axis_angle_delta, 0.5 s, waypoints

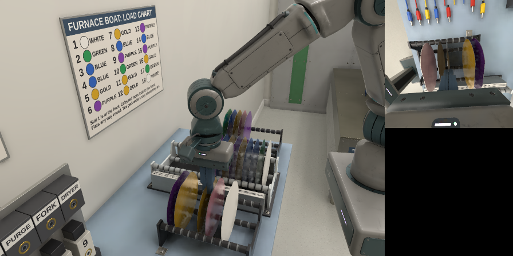R 508 220 148, 0 0 -100, 99 -17 0, 0. Base. Camera 404 749 572, 22 -87 -44, -97 -22 -5

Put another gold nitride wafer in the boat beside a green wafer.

position: 0.2 -1.0 5.0; rotation: -0.24 -0.83 -0.51 0.4
base: 0.0 0.0 0.0
